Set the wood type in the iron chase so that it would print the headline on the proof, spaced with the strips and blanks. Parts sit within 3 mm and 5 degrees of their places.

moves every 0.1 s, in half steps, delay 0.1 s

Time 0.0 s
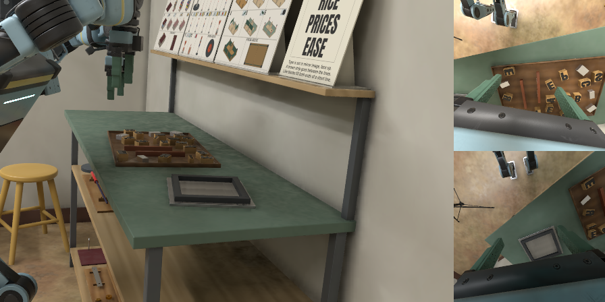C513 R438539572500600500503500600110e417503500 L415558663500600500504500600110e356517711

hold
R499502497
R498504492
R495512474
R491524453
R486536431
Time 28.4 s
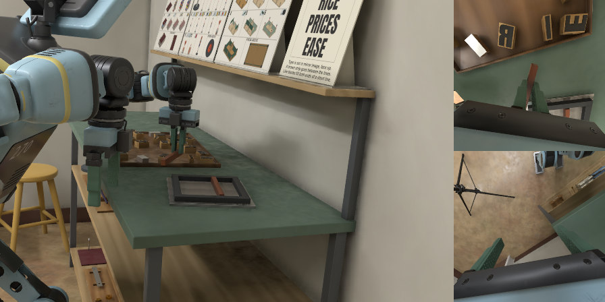C513 R451580475500600500503500600110e406537413 L473591619500600501599500485011e434552682

L541506376497434500500
L539510386499438498500
L529514412499454498500
L519514444499470498500
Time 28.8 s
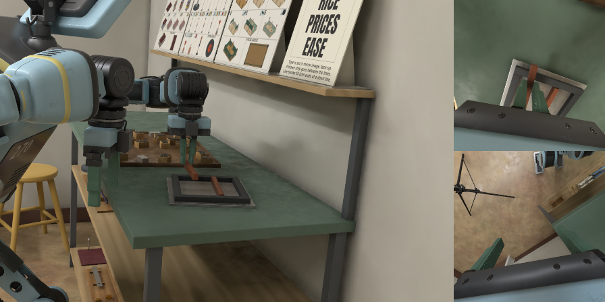C513 R451580475500600500503500600110e406537413 L482592592500600501594500533011e453553661

L510512474497484500500
hold
L501502502500500500500
hold
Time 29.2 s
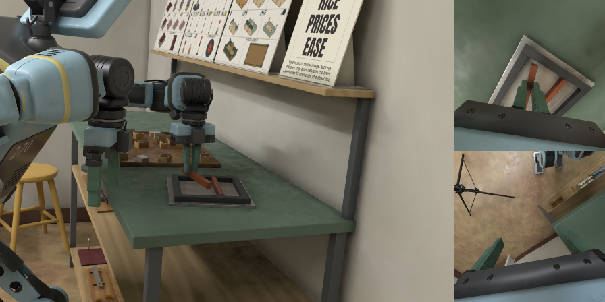C513 R451580475500600500503500600110e406537413 L485595584500600500589500546011e456554654

L500500500
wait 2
L500500500
L499504498
L499506498
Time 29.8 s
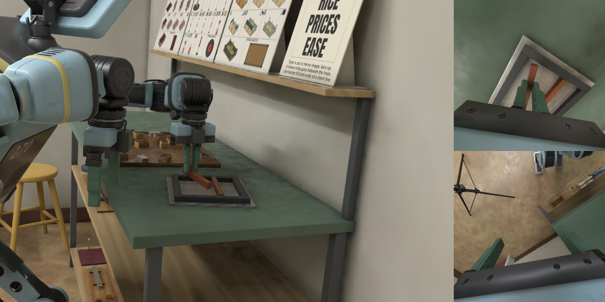C513 R451580475500600500503500600110e406537413 L485595584500600500589500546011e456554654

L499506498
L499508498
L499510498
L499510498
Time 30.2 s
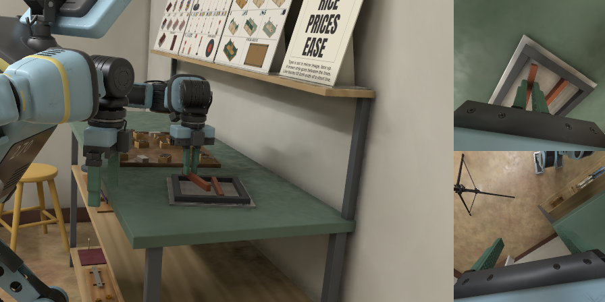C513 R451580475500600500503500600110e406537413 L484596584500600500589500546011e456555654

L498510501
L500510500500502500500
L503508500500508500500
L504506502500514500500
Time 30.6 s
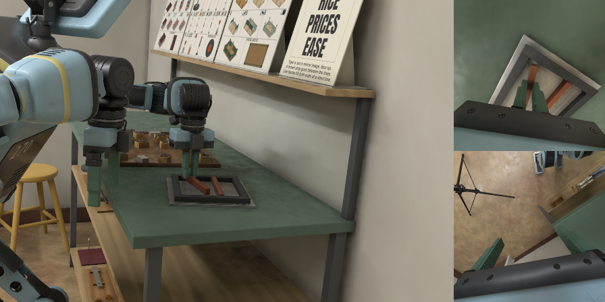C513 R451580475500600500503500600110e406537413 L484599584500600500589500545011e456556654

L505504503500516500500
L507504502500516500500
L507504502500516500500
L506504501500518500500
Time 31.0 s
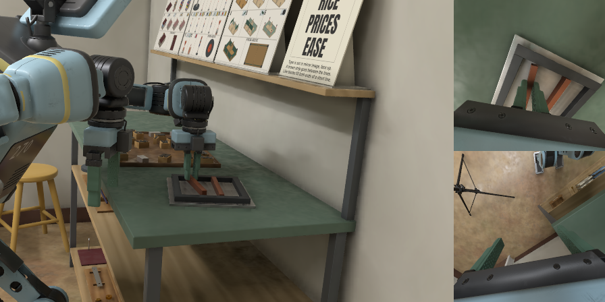C513 R451580475500600500503500600110e406537413 L486600584500600500594500534011e456557654

L504504502500518500500
L504504502500516500500e500494503
L507504502500516500500
L506502501500514500500
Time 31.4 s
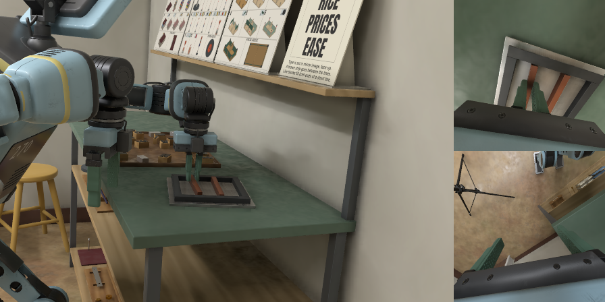C513 R451580475500600500503500600110e406537413 L487601585500600500598500521011e456557654

L503506500500508500500
L500508500
hold
hold
L500502500500500500510
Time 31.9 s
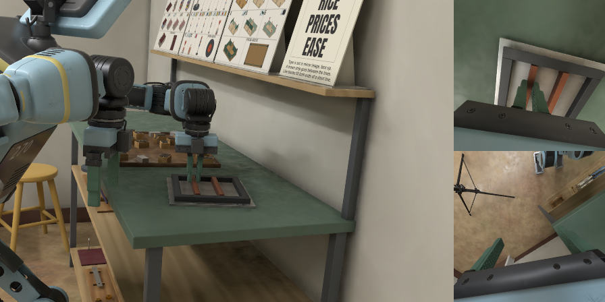C513 R451580475500600500503500600110e406537413 L487601585500600500599500516011e456557654

L500502500500500500508
hold
hold
hold
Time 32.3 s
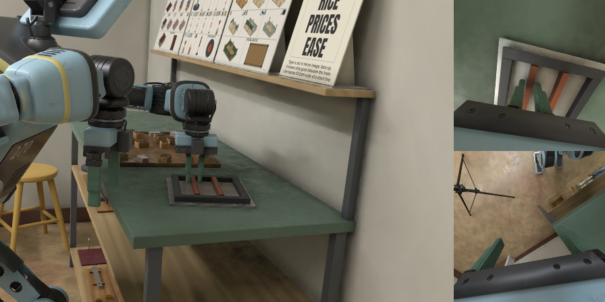C513 R451580475500600500503500600110e406537413 L487602585500600500599500516019e456557654

hold
L500490500
L500478503
L496462508500502500500
L490452519500504500523
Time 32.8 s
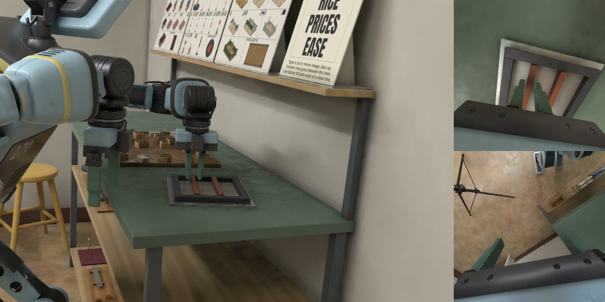C513 R451580475500600500503500600110e406537413 L487598585500600500599500516019e456556654

L474462544500506500500
L461480573500508500500
L447494597500510500500
L441498608500512500500e422494597
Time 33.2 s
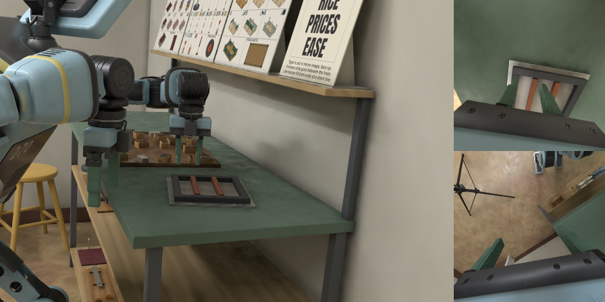C513 R451580475500600500503500600110e406537413 L480592597500600500599500510042e451553663

L436500611501514502500e407490598
L436500614501514502500e394492594
L436500614501514502500e383490585
L437500613501514502500
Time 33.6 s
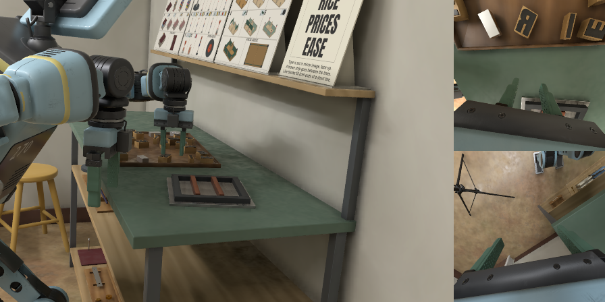C513 R451580475500600500503500600110e406537413 L466591621501600500600499500042e431552684

L437502613501514502500
L438500614501514502500
L437500613501514502500
L436500614501514502500
